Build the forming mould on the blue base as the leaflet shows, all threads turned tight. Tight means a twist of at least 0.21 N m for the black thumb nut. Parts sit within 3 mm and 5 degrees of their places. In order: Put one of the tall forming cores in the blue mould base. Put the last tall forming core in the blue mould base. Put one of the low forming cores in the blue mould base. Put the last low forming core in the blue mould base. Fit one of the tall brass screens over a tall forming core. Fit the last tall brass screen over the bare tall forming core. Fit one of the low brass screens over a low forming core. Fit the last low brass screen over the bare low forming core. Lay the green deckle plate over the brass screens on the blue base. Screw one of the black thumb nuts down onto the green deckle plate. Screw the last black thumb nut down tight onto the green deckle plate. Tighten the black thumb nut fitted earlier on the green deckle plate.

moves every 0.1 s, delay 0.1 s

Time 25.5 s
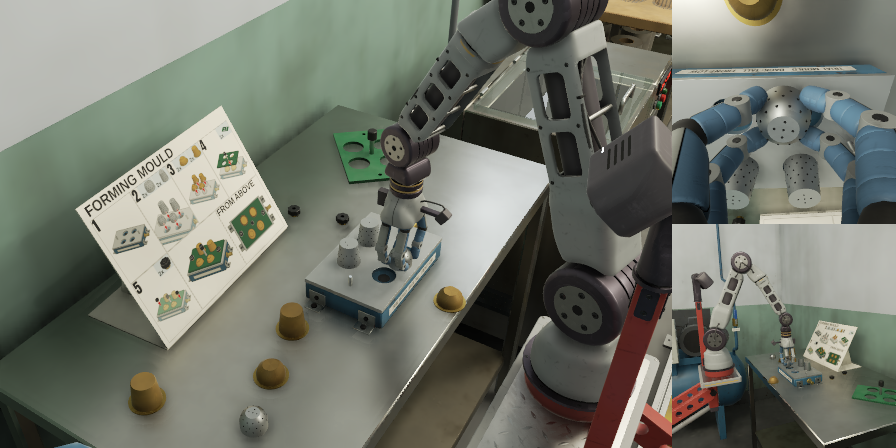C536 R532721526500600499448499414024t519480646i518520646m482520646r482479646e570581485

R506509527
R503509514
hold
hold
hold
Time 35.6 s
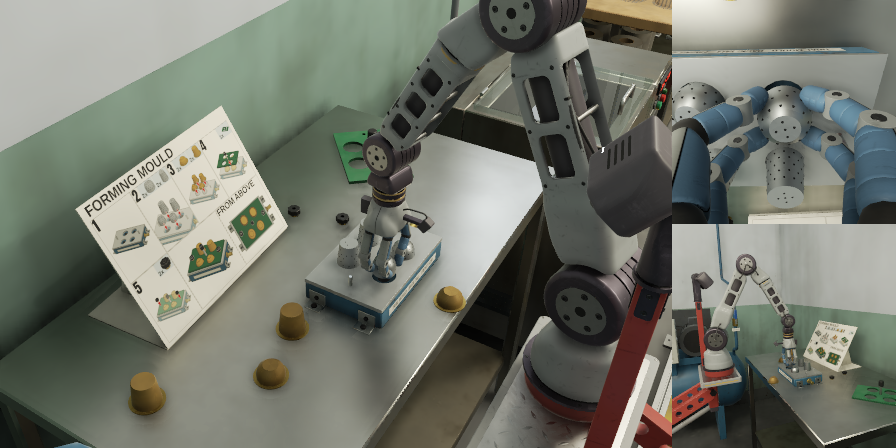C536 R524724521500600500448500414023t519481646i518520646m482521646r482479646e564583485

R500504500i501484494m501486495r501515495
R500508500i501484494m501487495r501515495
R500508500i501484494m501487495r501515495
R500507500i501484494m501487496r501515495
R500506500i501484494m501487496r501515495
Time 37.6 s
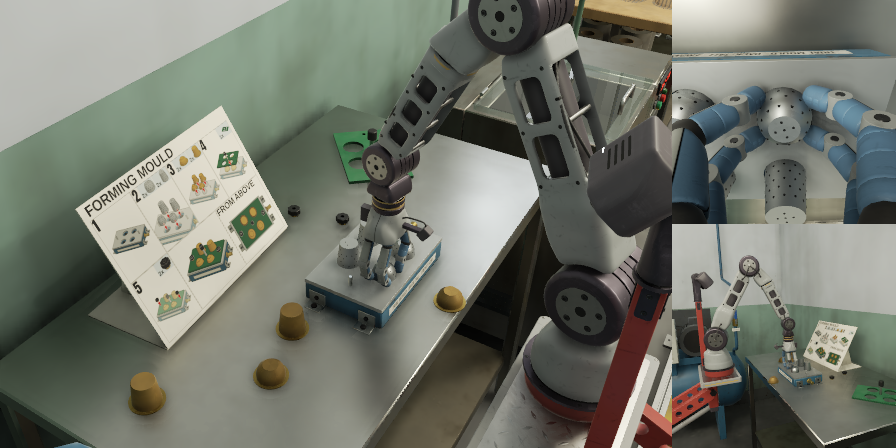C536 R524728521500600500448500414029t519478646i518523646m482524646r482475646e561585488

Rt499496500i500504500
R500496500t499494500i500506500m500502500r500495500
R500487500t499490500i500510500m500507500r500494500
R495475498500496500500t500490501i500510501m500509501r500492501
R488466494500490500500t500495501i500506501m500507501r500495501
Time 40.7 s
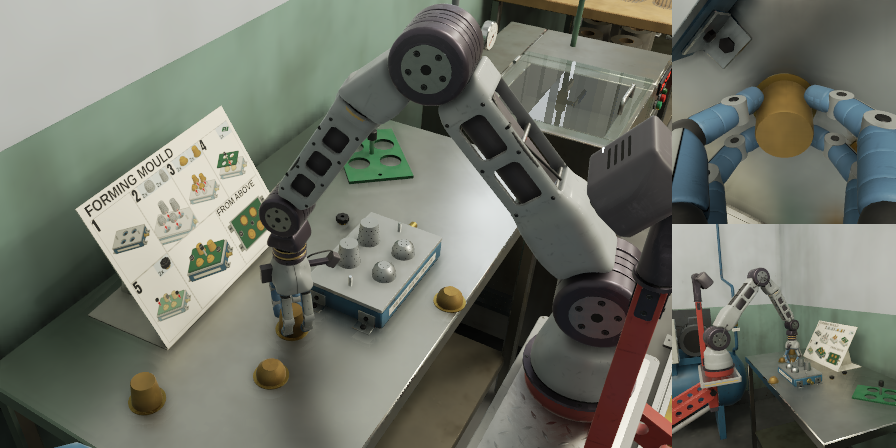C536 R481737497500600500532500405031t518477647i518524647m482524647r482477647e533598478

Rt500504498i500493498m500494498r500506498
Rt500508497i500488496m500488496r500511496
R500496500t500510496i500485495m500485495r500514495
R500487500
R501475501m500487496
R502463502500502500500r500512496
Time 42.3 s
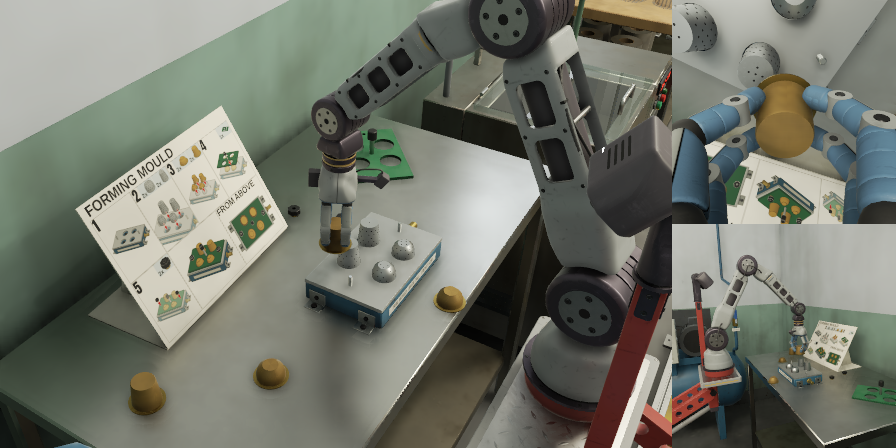C536 R504708530497600500493500400028t518479646i518523646m482523646r482478646e561584484

R533500544500511500500
R529502539501508500500
R523504531501504500500
R515508520
R508509511
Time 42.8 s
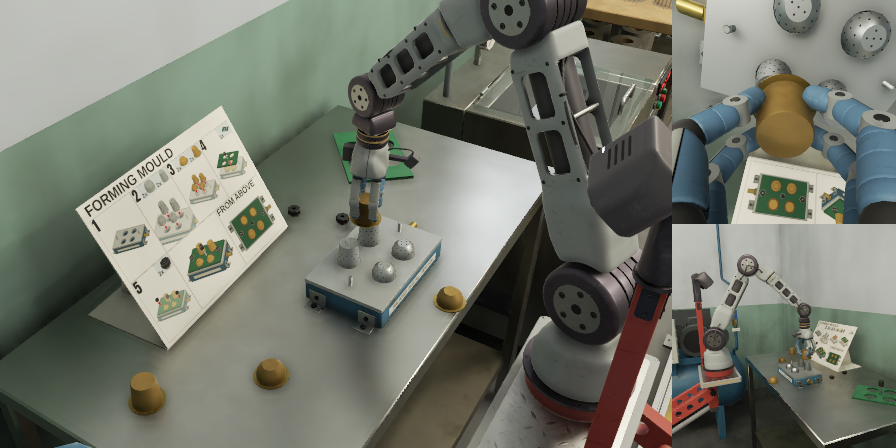C536 R516709547496600501481500402028t518479646i518523646m482523646r482478646e565585491

hold
R501501501
hold
hold
R500505499
R501511499
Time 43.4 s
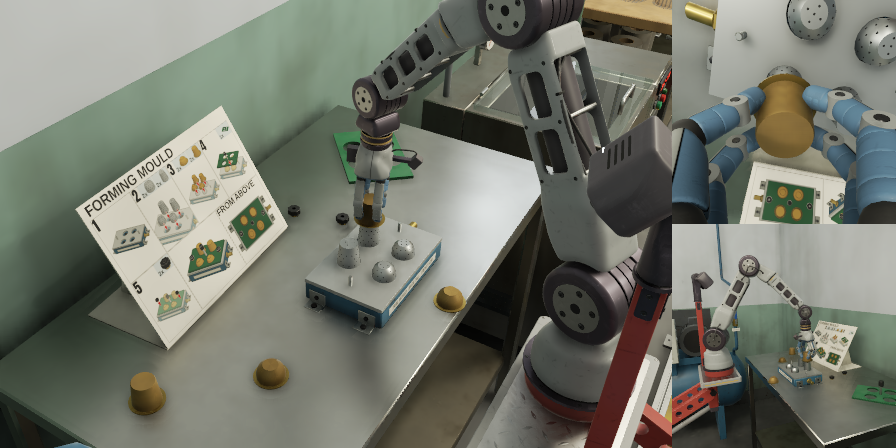C536 R517712549497600501481501402028t518479646i518523646m482523646r482478646e565586493

R501515500
R500516500
R500516500
R500516500
R500515500
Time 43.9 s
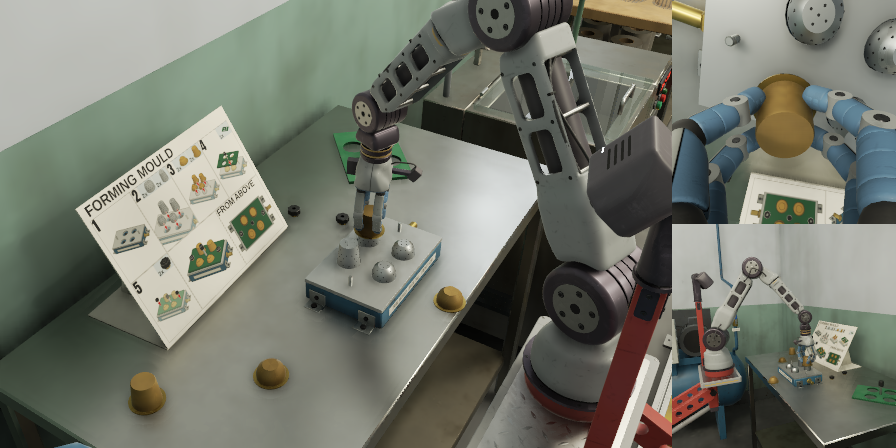C536 R518719549497600501481501402028t518479646i518523646m482523646r482478646e562589497

R500514500
R500511500
R500509500
R500506500
hold
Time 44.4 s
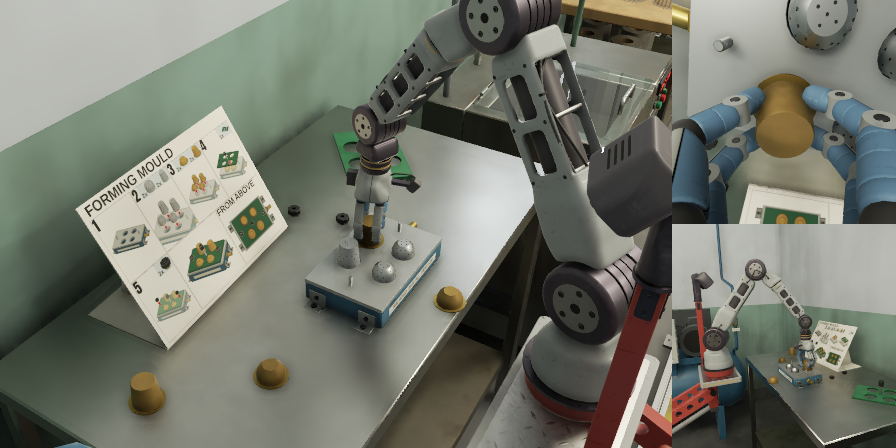C536 R517725549497600501481501402028t518479646i518522646m482523646r482478646e560591499

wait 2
Rt500504499i500493498m500493498r500506498
Rt500500499i500499500m500499500r500501500
Rt500499500i500501500m500501500r500499500
hold
Rt500499500i500501500m500501500r500499500
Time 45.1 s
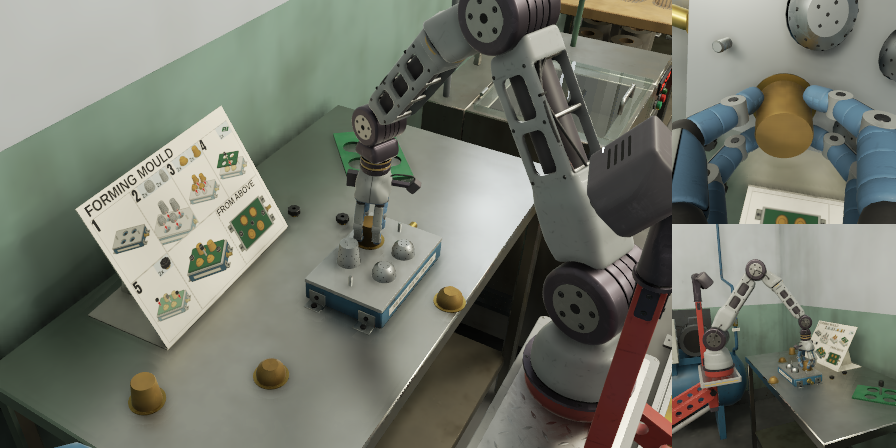C536 R517725549497600501481501402031t518477646i518524647m482524647r482476646e560591499

Ri500501500m500501500
Rt500496500i500504500m500504500r500497500
Rt500497500r500496500
Rm500502500r500498500
Rt500499500i500501500r500499500
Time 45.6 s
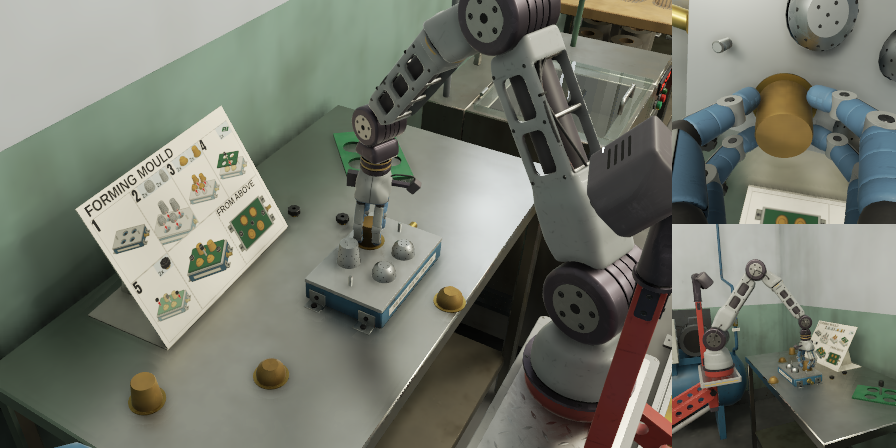C536 R518725549497600501481501402037t518474646i518527647m482527647r482474646e560591499

R500495501t500497500i500503500m500503500r500497500
R499487501t500493500i500506500m500506500r500493500
R495477498t500493500i500507500m500507500r500493500
R487469491
R476470481500501500500r500497500
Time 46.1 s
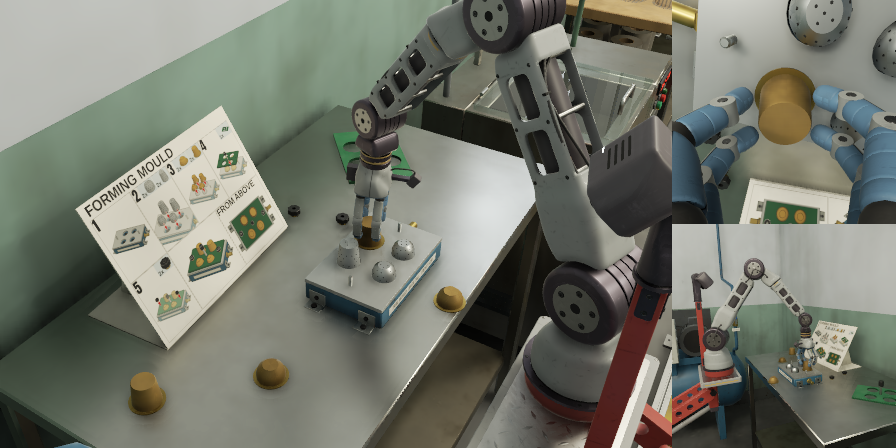C536 R516719548497600501481501402050t518467646i518533647m482533647r482467647e562588495

R465480470500502500500
R459492462499504500500
R458499459499505500500
R458502459499505500500
R458504459499505500500
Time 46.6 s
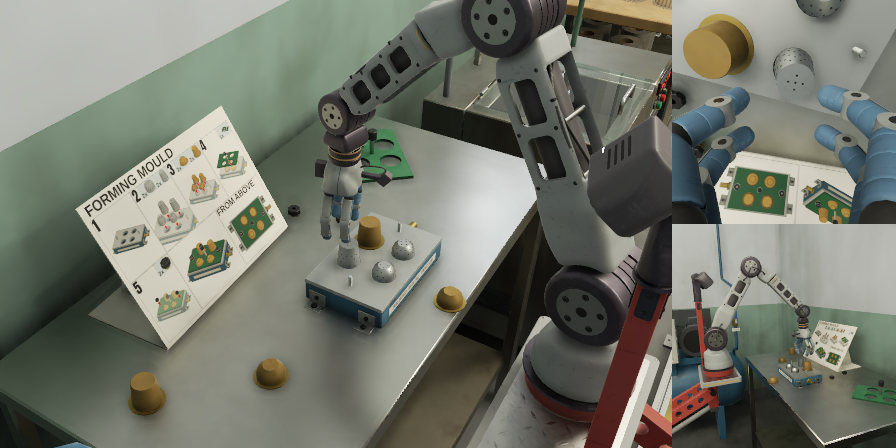C536 R499712531497600502475501403053t518466646i518535647m482535647r482465647e556587485

R458504459499505500500
R458504458499505500500
R458504458500505500500
R458504459499505500500
R458504459499505500500
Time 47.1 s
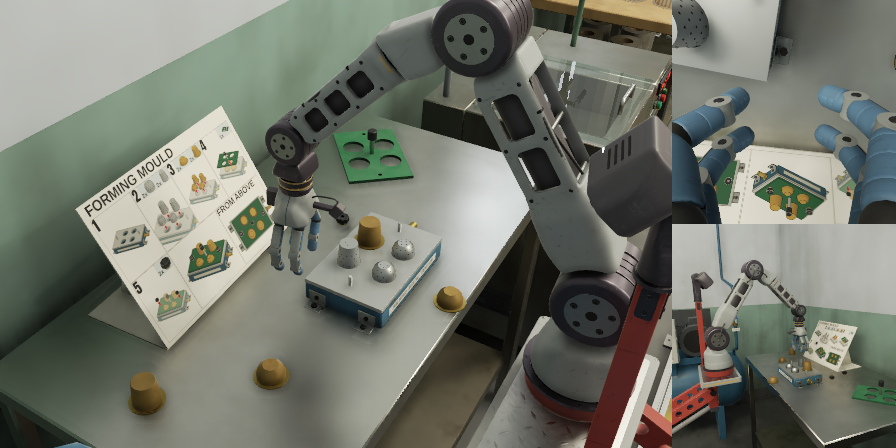C536 R478714510498600502467501406053t518466646i518535647m482535647r482465647e544591478

R459504459499506500500
R459504459500506500500
R458503459499505500500
R458504459499505500500
R458504459499505500500
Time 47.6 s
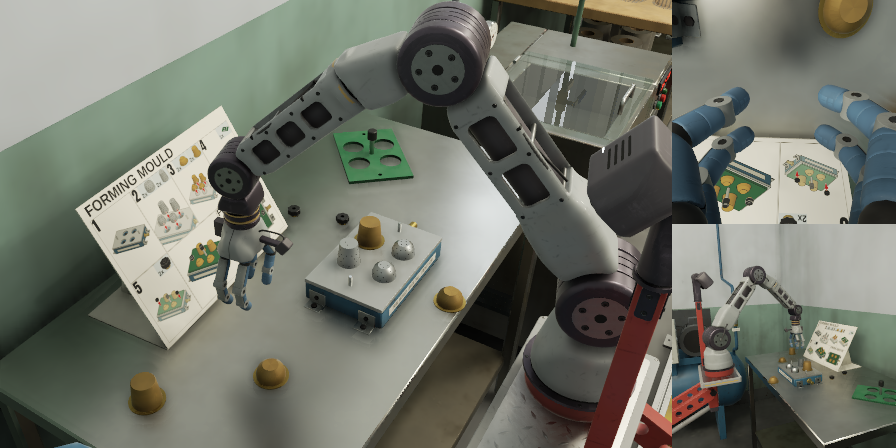C536 R458716489500600501458501409053t518466646i518535647m482535647r482465647e531598469

R458504459499505500500
R458504459499505500500
R459504459500505500500
R459505459500504500500
R460505461499503501500
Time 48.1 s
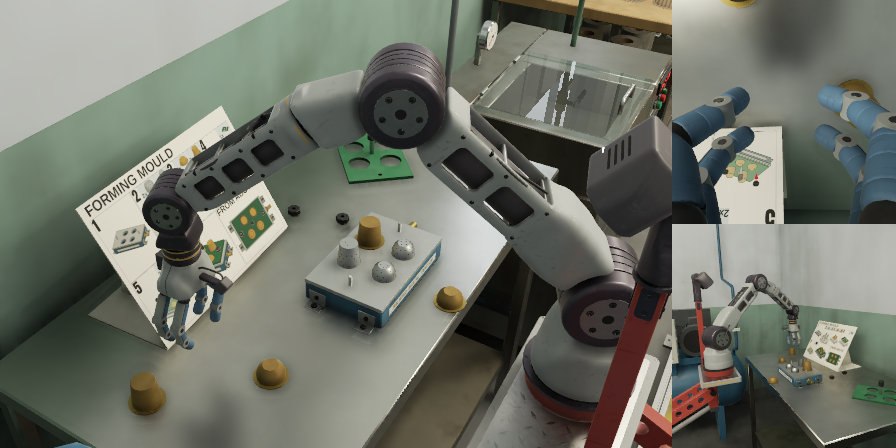C536 R437718468501600501450501413053t518466646i518535647m482535647r482465647e518609459

R463507464
R471509472
R481512481500500500500
R491509491
R497505496
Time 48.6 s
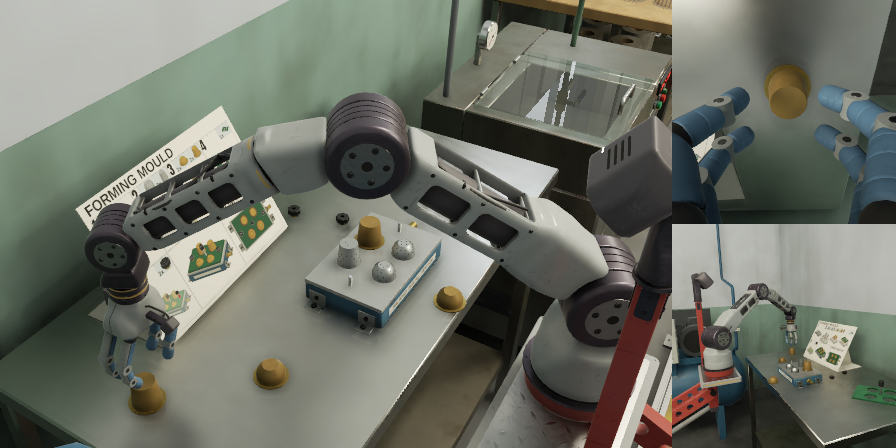C536 R423722453501600500448500414053t518466646i518535647m482535647r482465647e509621453

hold
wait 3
R500500501
hold
hold
hold
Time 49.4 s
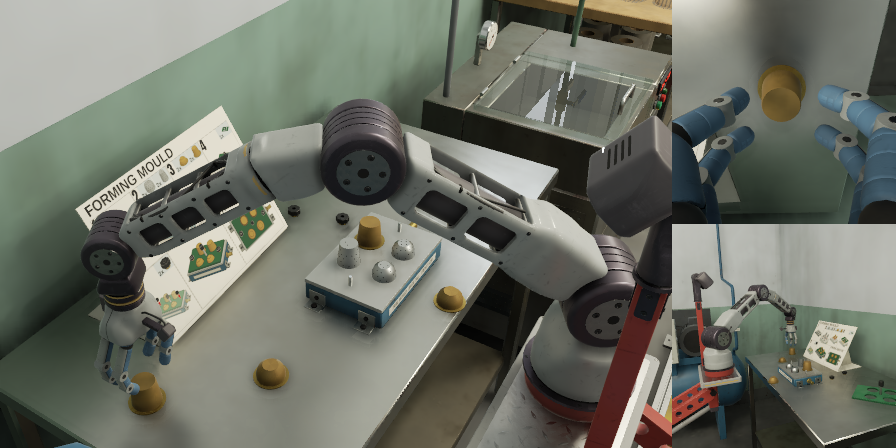C536 R423723453500600500448500414053t518466646i518535647m482535647r482465647e509621453

R499506502
R499513503t500501500i500498500m500498500r500502500
R498521504
R499524503t500504500i500493499m500493499r500507499
R499525502t500501500i500499500m500499500r500501500
R500522500t500504500i500497500m500497500r500503500
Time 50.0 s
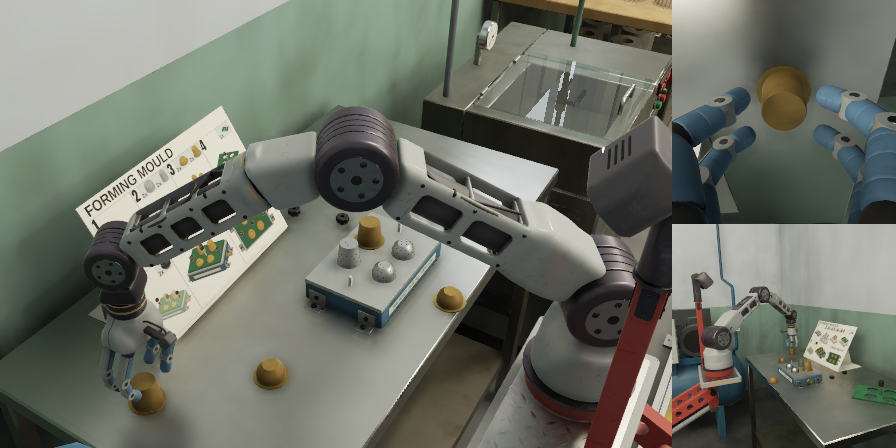C536 R422731454500600500448500414047t518468646i518531646m482531646r482469646e506626454

R499516500t500506500i500495500m500495500r500505500
R500513500t500509500i500491500m500491500r500509500
R500507500t500511500i500489500m500489500r500511500
Rt500501500i500498500m500498500r500502500
Rt500504499i500494498m500493498r500506498
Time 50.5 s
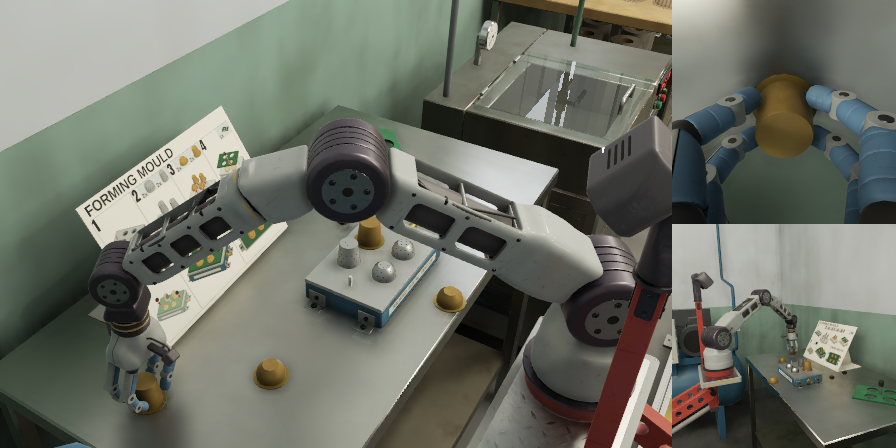C536 R422738454500600500448500414032t519476646i518524646m482524647r482476646e504628454

Rt500507497i500489496m500488496r500511496
Rt500509497i500488496m500487496r500512496
hold
hold
R503492503
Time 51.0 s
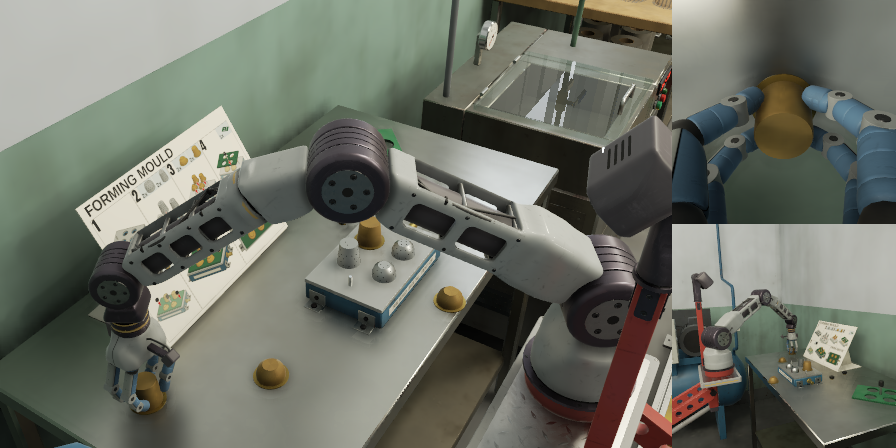C536 R422738454500600500448500414028t519478646i518522646m482522646r482477646e504628454

R508485507
R519480517
R529482525
R538482533
R541484536
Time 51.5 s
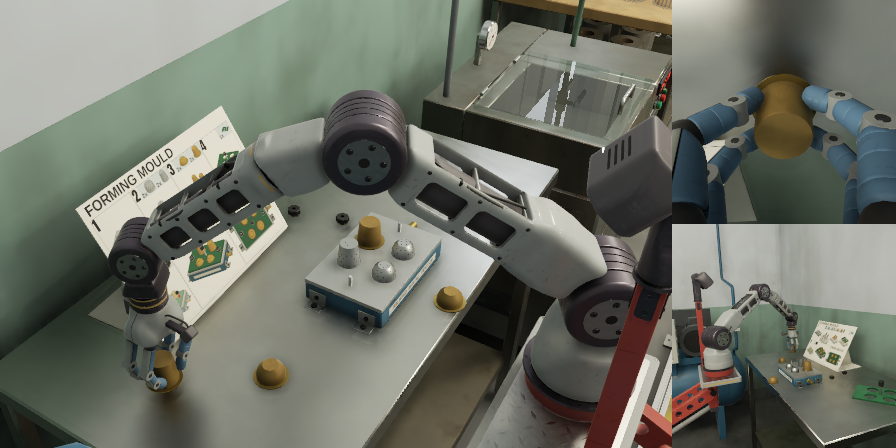C536 R432730464500600500448500414028t519478646i518522646m482522646r482477646e513616459

R544485538501500500500
R544485538
R544485537
R543486538500500500500
R543486538
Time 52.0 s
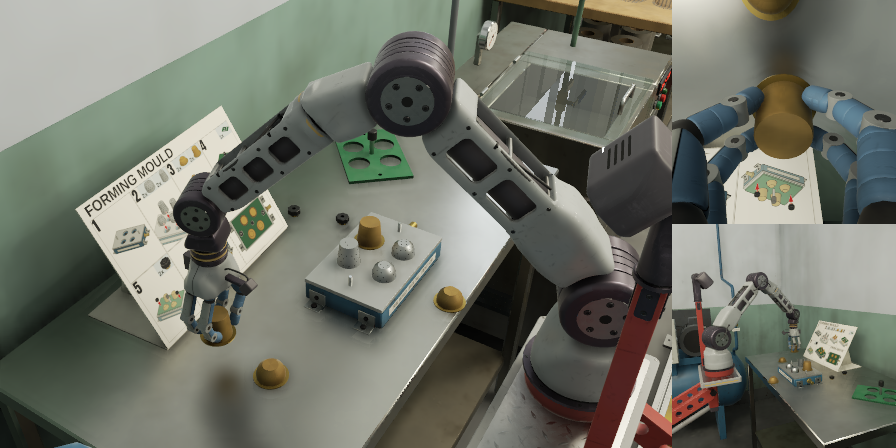C536 R452723481499600500448500414028t519478646i518522646m482522646r482477646e525603466

R543485538501500500500
R543485537
R543485537
R543486538
R544486538501500500500
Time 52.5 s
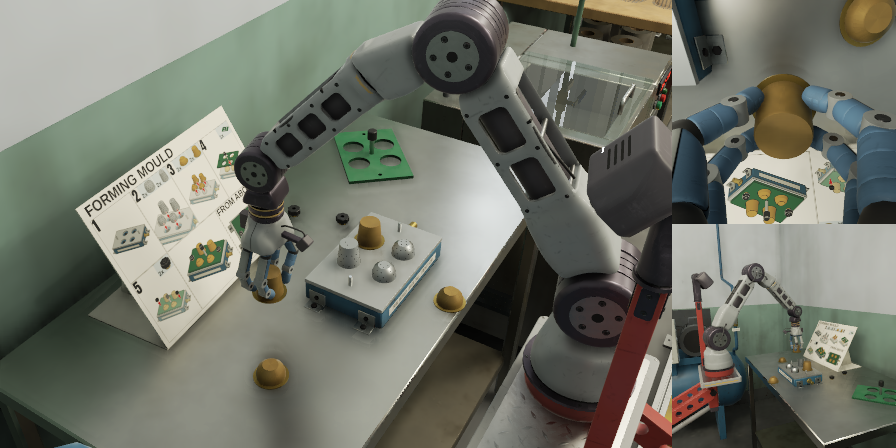C536 R475715503498600501448500414028t519478646i518522646m482522646r482477646e543590475

R544486538
R543486538
R543486538
R543488537501500500500
R541493535
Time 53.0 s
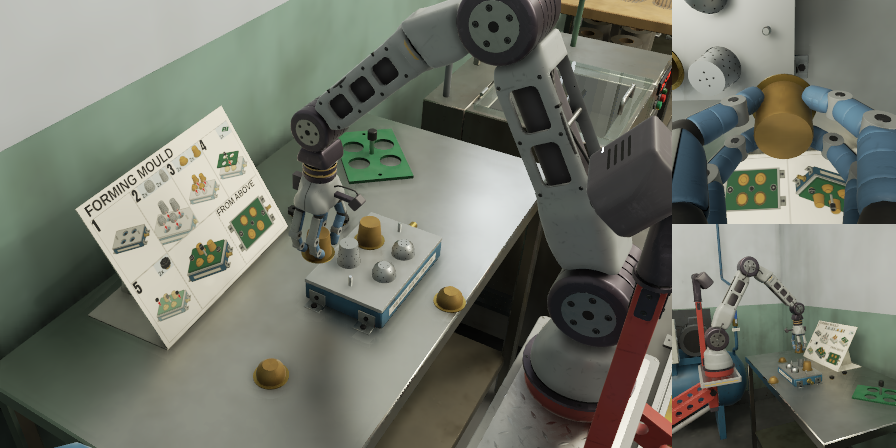C536 R497708522497600502448500414028t519478646i518522646m482522646r482477646e558584480

R535500531
R523509521
R511514510
R503512503
hold
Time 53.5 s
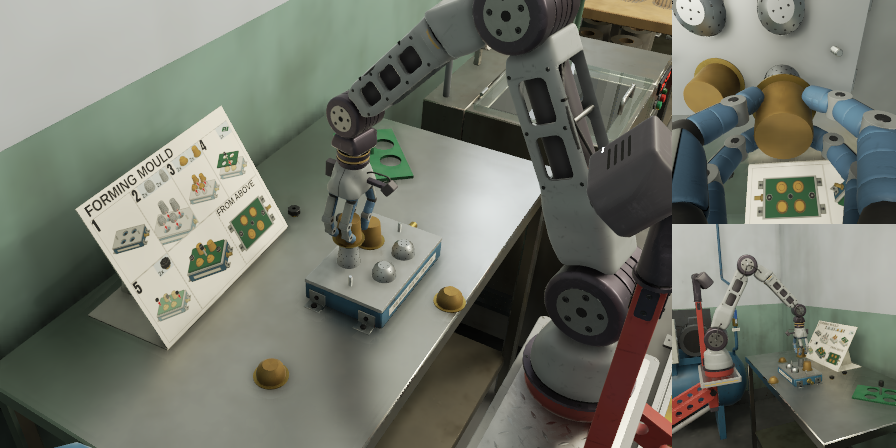C536 R507711532497600502448500414028t519478646i518522646m482522646r482477646e561584485

hold
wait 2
R500507499
R500514499
R500519500
R500519500
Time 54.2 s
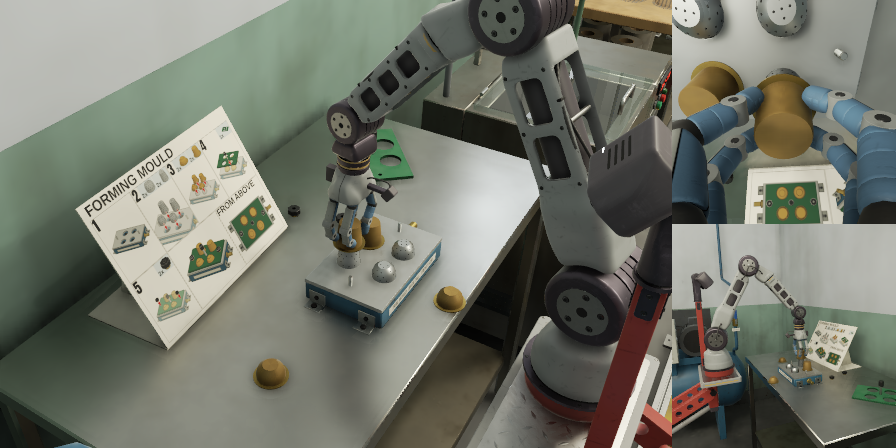C536 R507715531498600502448501414028t519478646i518522646m482522646r482477646e559586487

R500519500
R500518500
R500516500
R500512500
R500507500
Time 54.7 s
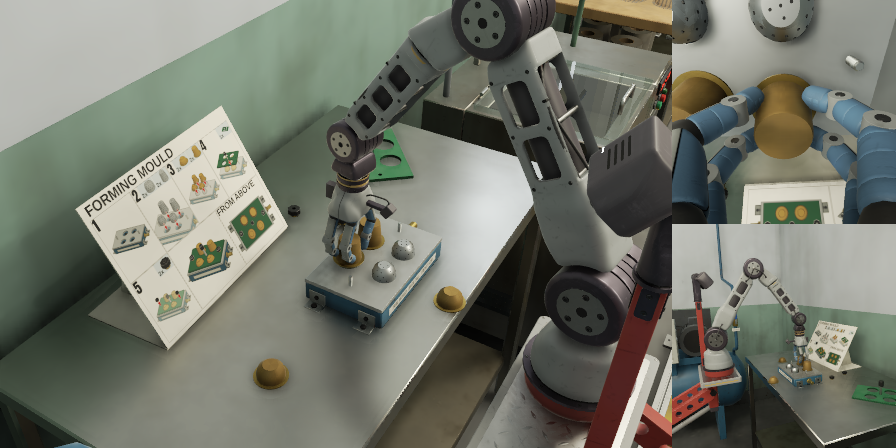C536 R507723531498600502448501414028t519478646i518522646m482522646r482477646e556589490

hold
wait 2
Rt500504499i500495499m500494498r500506499
Rt500499500i500499500m500499500r500501500
Ri500501500m500501500r500499500
Rt500499500
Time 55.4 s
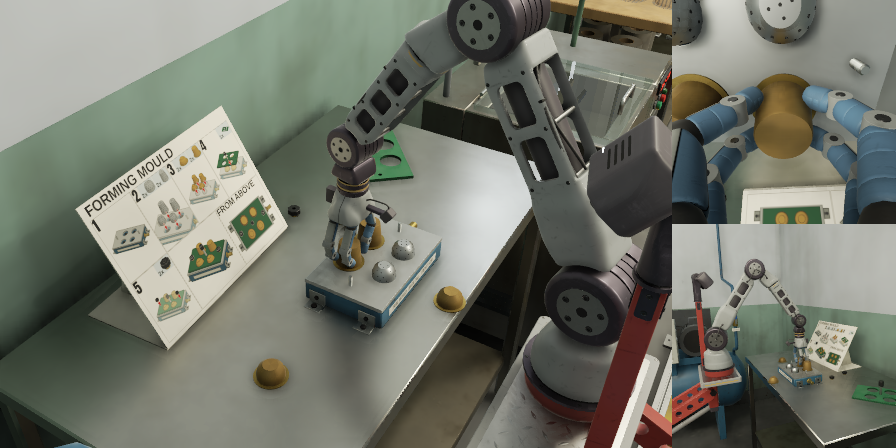C536 R507725531498600502448501414031t519476646i518523646m482523646r482476646e555589491

Ri500501500m500501500r500499500
Rt500499500i500501500m500501500r500499500
Rt500498500i500502500m500502500r500498500
Rt500498500i500502500
Rm500502500
Rt500499500i500502500m500502500r500499500
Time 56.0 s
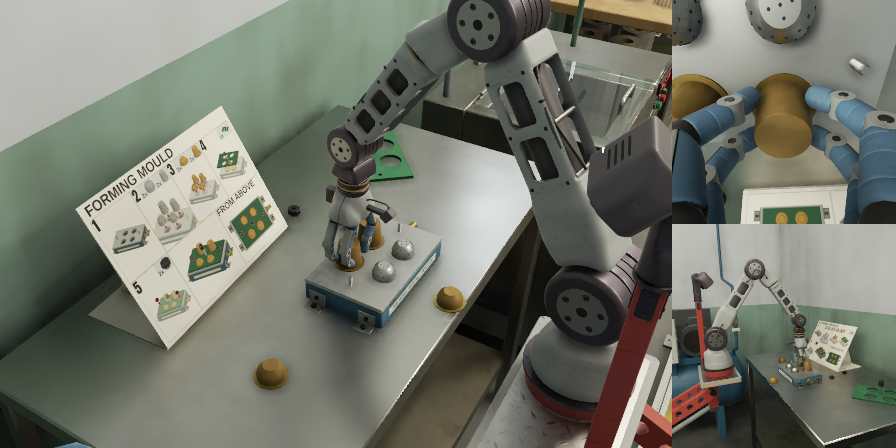C536 R507725531498600502448501414036t519474646i518526646m482526646r482474646e555589491

R500496500t500496500i500504500m500504500r500496500
R500487500t500493500i500508500m500507500r500493500
R498476496t500490500i500510500m500510500r500490500
R494467489
R487470477499500500500m500505500
R480482464
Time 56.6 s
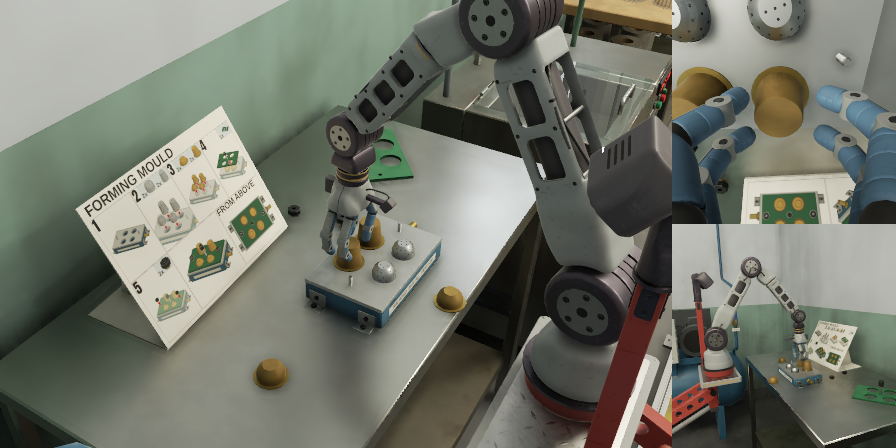C536 R505715529497600502448501414056t519464646i518535646m482536646r482464646e560585484

R474496454499500499500
R472503450
R472506450
R472507450499500500500
R472507450
